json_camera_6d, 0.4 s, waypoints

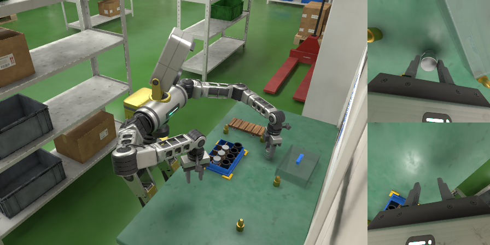R 45 235 1275, -1 82 57, -94 18 -27, 44. L 443 148 1569, -1 82 57, 15 56 -81, 44. Base. Camera 1059, 1 -82 -57
{"right": {"position": [0.045, 0.235, 1.275], "rotation": [0.328, 0.538, -0.777, -0.945, 0.180, -0.275], "gripper": 0.044}, "left": {"position": [0.443, 0.148, 1.569], "rotation": [0.988, -0.080, 0.132, 0.154, 0.563, -0.812], "gripper": 0.044}, "base": [0.000, 0.000, 0.000]}

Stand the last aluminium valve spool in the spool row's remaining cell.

{"right": {"position": [0.046, 0.235, 1.275], "rotation": [0.328, 0.539, -0.776, -0.944, 0.175, -0.278], "gripper": 0.044}, "left": {"position": [0.443, 0.135, 1.560], "rotation": [0.987, -0.083, 0.138, 0.161, 0.564, -0.810], "gripper": 0.027}, "base": [0.000, 0.000, 0.000]}
